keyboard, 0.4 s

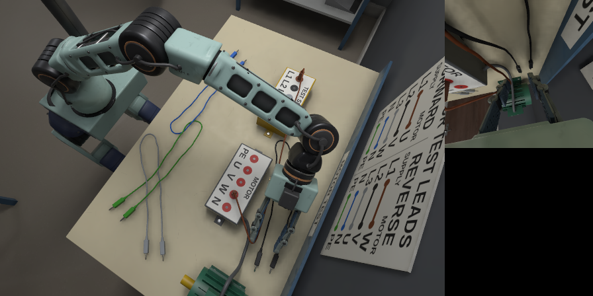R 78 630 -1, -30 67 -68, 91 0 -41, 48. Base. Camera 700, -5 94 35, 100 5 0

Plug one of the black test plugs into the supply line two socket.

> f6 x2
